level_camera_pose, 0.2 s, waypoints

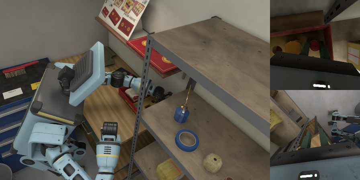R -53 1031 583, 0 100 0, -99 0 -17, 26. L 323 1138 1010, 36 93 8, 22 -1 -97, 29. Base. Camera 1182, 6 68 73, 100 -9 0
R487758396500600500401500483026 L581784502536593508522499403029 B500500500

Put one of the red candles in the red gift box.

L581784502536593508522499403040
